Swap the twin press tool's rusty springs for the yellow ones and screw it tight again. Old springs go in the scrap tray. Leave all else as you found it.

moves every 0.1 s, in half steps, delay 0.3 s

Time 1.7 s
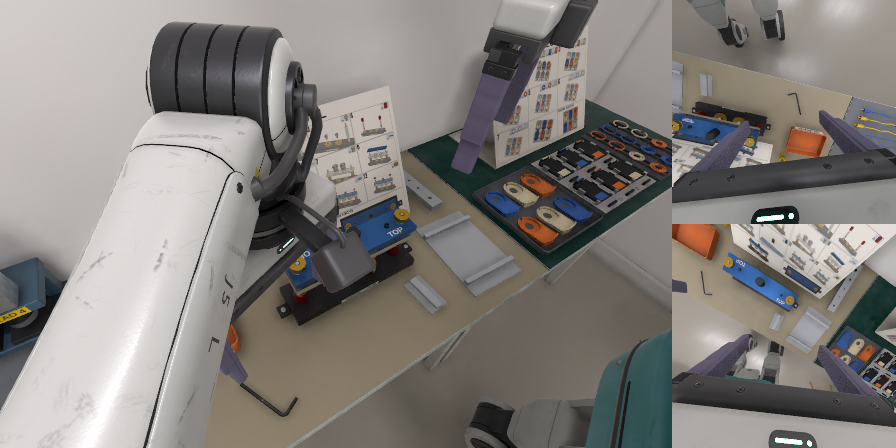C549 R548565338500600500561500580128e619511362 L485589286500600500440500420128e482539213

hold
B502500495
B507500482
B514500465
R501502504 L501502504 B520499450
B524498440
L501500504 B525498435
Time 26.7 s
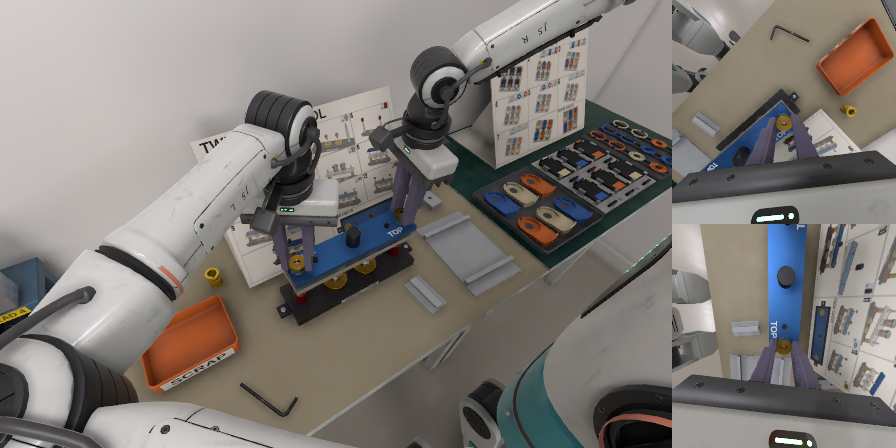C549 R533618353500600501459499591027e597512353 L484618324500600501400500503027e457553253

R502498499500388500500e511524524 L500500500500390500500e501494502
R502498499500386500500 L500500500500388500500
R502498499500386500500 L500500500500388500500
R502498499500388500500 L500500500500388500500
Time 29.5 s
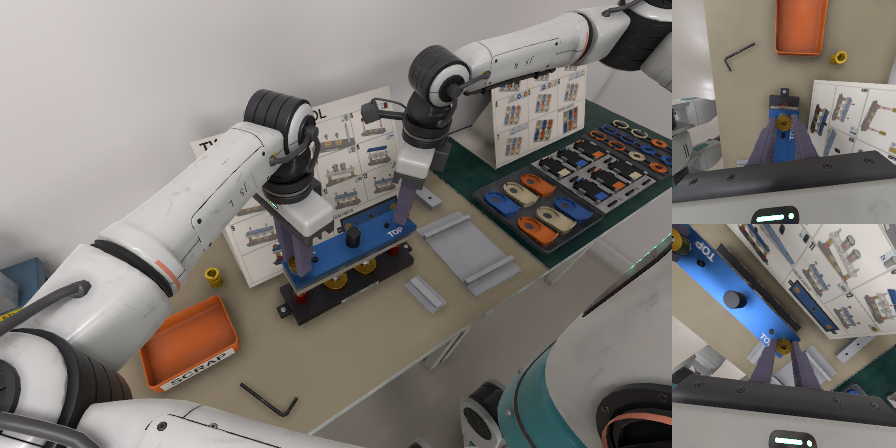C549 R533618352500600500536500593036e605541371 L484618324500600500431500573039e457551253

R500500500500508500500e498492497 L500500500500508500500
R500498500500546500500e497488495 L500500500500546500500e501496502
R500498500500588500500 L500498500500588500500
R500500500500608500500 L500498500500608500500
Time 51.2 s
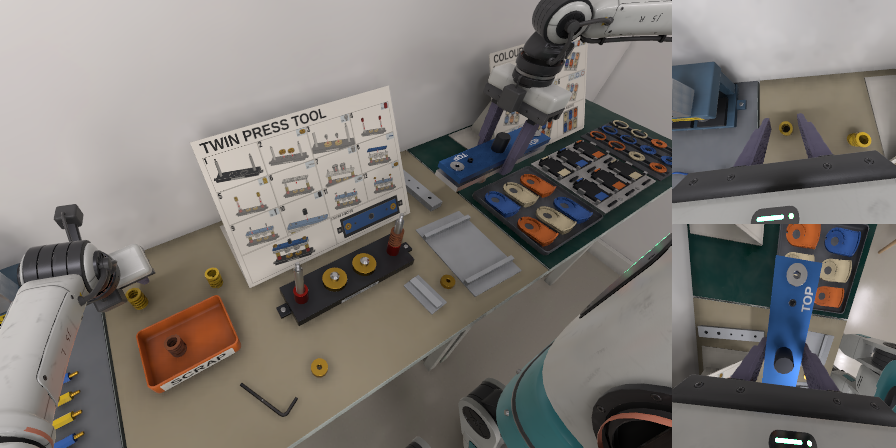C549 R582608382500600500551500414058e656536373 L404638325471585543583500556050e456562230

hold
L501520497
L501540497
L499548498
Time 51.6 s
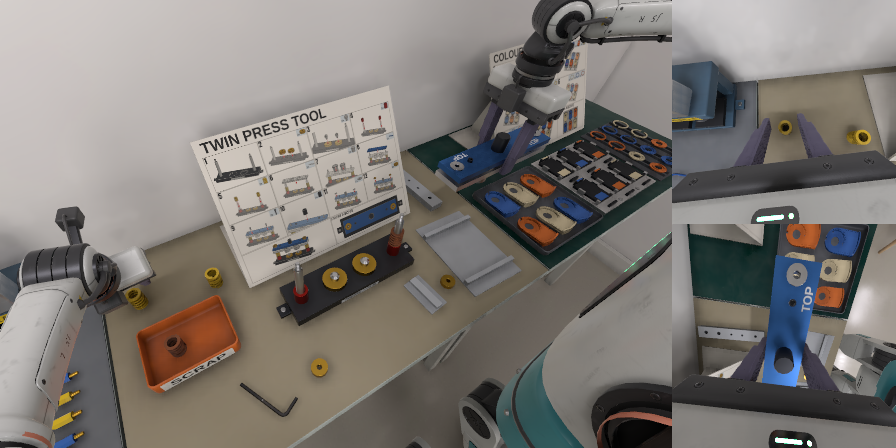C549 R582608382500600500551500414058e656536373 L404638325471585543583500556050e456562230

L500540500500500500460
L502522499500500500460
L501506497500500500460
L499500498500500500460
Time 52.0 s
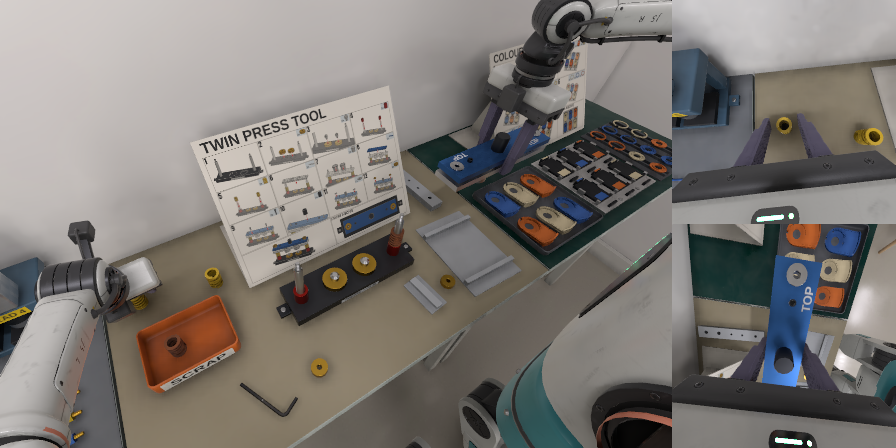C549 R582608382500600500551500414058e656536373 L404647325471586543583500556050e456565232

L501500497500500500474
hold
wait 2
L504482499500502500500
L512462499500504500500
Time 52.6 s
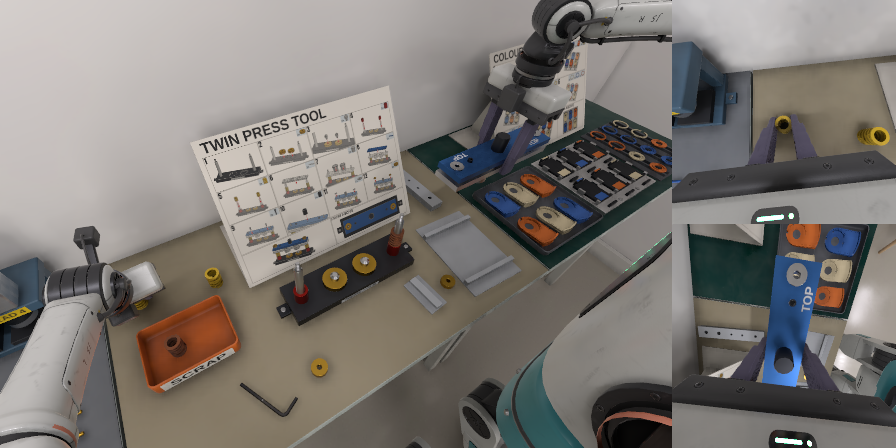C549 R582608382500600500551500414058e656536373 L404648325471586543583500556026e456565232

L539446500500510500500e499472474
L570442500499518498500
L594440499498524497500
L609438501498526497500
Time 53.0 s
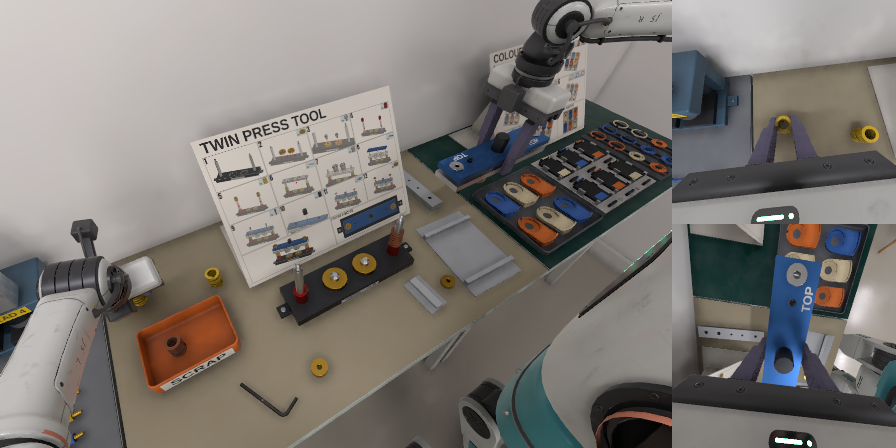C549 R582608382500600500551500414058e656536373 L408642325472586544585500553026e456562229

L616440500499526498500
L618444499499526498500
L621446500499528498500
L621448500499528498500
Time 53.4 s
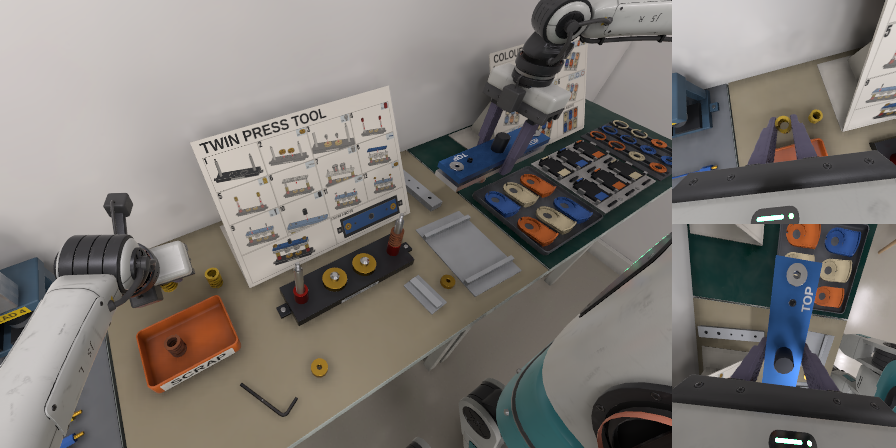C549 R582608382500600500551500414058e656536373 L431629325481586547593501537026e457558221

L621450500501528497500
L624452500502528499500
Re502496499 L622458502502526499500e497486507
L615466502503524498500
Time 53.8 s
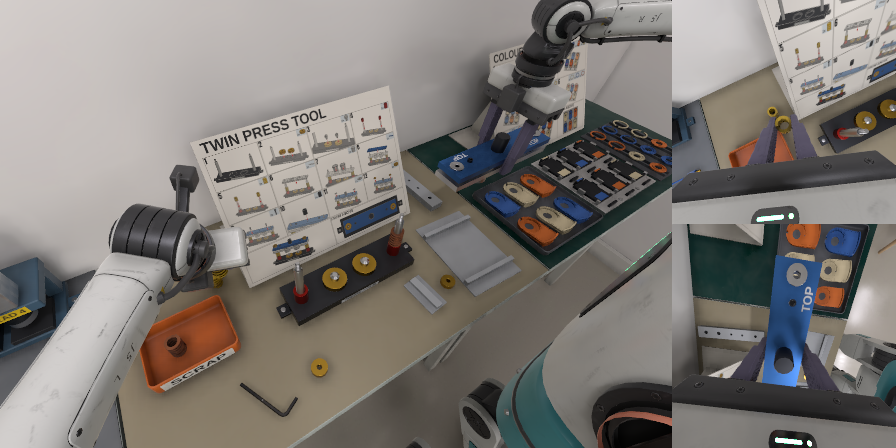C549 R582608382500600500551500414058e656536373 L457617326491587549599500517026e458556217

L589482500503520498500
L559496498502514499500
L530502499
hold
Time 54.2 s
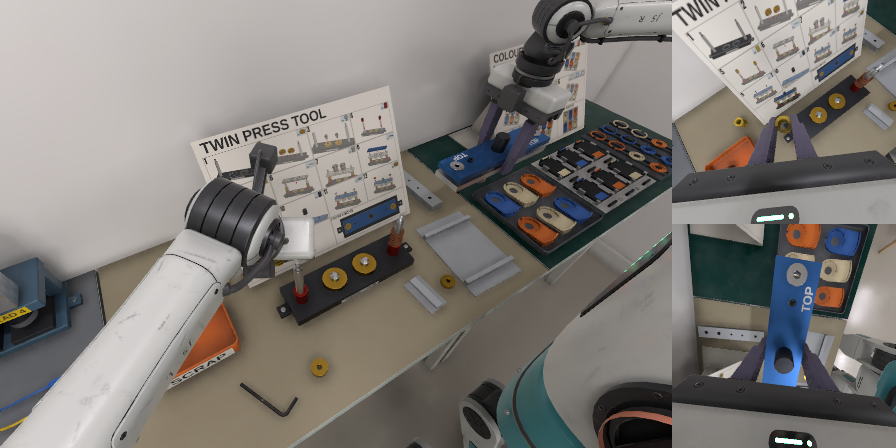C549 R582608382500600500551500414058e656536373 L482610326500586552600500499026e457554219

hold
hold
L499514498
L499532498
L499540496
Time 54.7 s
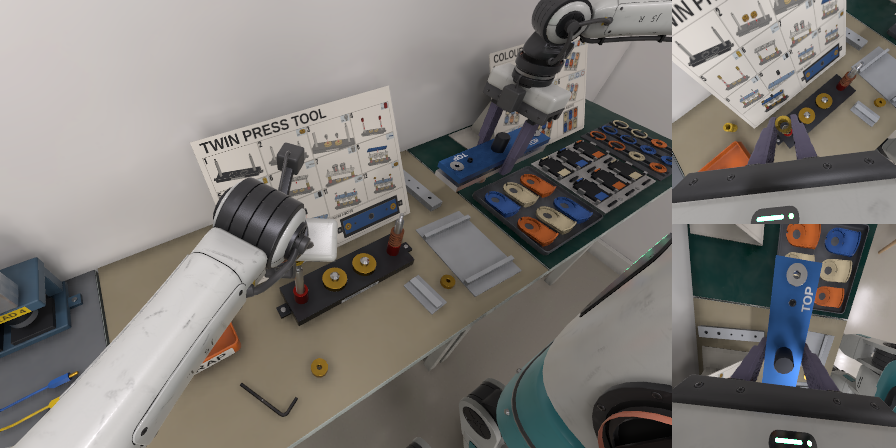C549 R582608382500600500551500414058e656536373 L484611326502586552600500497026e457554220

L501542497
L501552497
L501560497
L499558498
